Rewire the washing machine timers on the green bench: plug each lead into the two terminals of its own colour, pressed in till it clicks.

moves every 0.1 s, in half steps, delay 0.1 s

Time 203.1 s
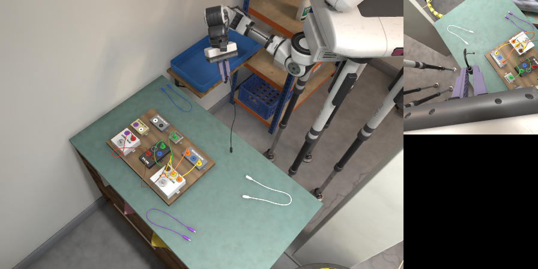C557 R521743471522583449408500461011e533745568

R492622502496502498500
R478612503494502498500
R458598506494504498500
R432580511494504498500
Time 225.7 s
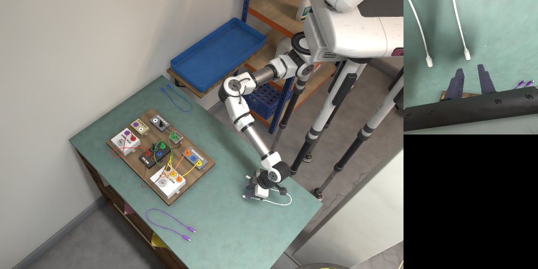C557 R550832395463593504486499401028e529753468

R500514500
hold
R500500500
hold
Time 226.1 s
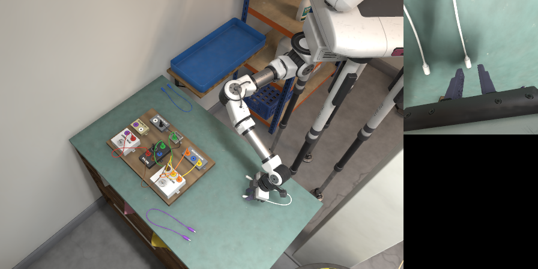C557 R550837395461592503488499401028e530755467

R500502500500500504500
R498504502502502512500
R498508502505502520500
R498508502503502522500
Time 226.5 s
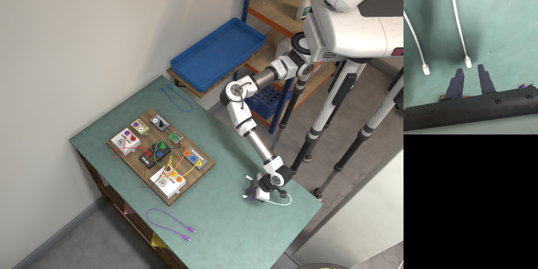C557 R550837395456590505487499401028e531755465

R498508502503504522500
R498508502503504522500
R498508502503504522500
R498508502503504522500
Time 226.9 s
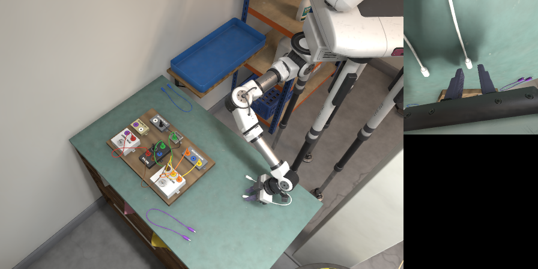C557 R549839395442581508485499401028e535755459

R498508502505504522500
R500508502503502520500
R500510502
R500510500
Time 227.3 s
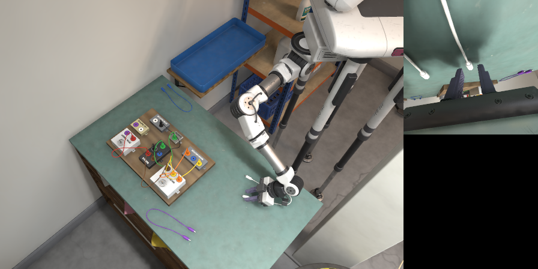C557 R549841396431571511483499401028e541757453

R500510500
R500512500
R500512500
R500510500
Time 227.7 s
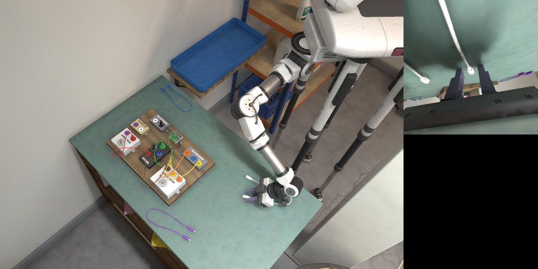C557 R549843396430571511483499401029e542758452

R500500500
hold
hold
hold
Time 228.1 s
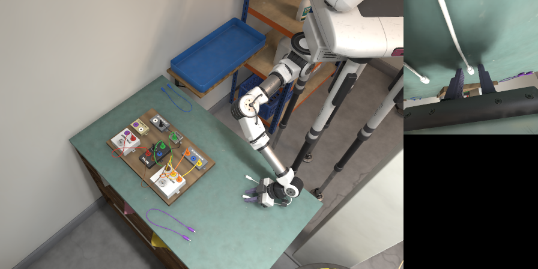C557 R549843396430571511483499401028e542758452

hold
hold
R500500500500500500472
hold
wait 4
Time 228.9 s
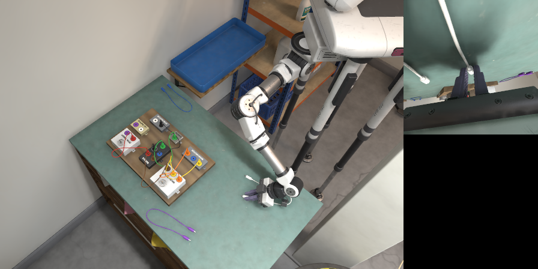C557 R549843396431571511483499401011e542758452

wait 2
R500494500
R500484500
R500466502500502496500
R500442508500502490500
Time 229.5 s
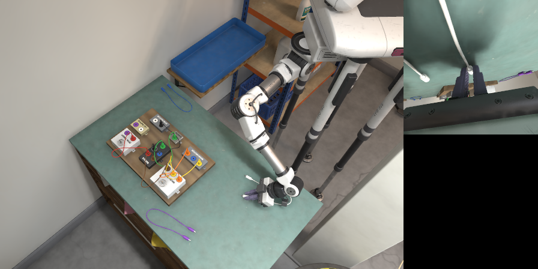C557 R549842396431571511483499401011e541757452

R503418516497504482500
R503396524495506472500
R503386530493506464500
R505380532492508458500
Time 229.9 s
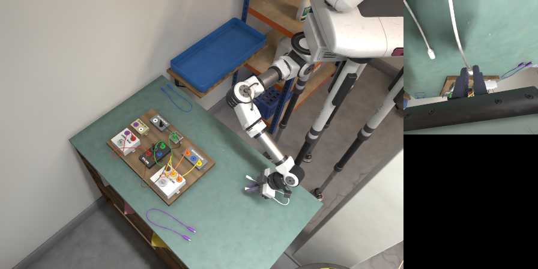C557 R550825399441580511480499402011e535746461

R505380534492508456500e456464590
R505380536490508454500
R505380536488508454500
R507378536488508456500
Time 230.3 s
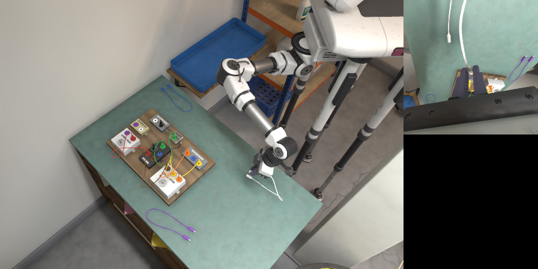C557 R551799406470595507474499403011e525737481

R507378536488508456500
R507378534488508454500
R507384532488508456500
R507398530488508462500e496480554
